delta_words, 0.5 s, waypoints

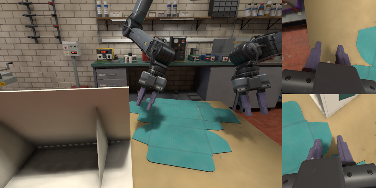R 10 241 514, -36 89 -28, -90 -25 35, 35. L 395 237 445, 13 89 -45, -94 26 23, 35. Base. Camera 364, 0 36 93, 100 1 0

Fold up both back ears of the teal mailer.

R left 15 down 60 away 84 tipaway 9 ccw 5 tipright 15 L left 30 down 62 away 78 tipaway 16 ccw 3 tipleft 9 B500500500
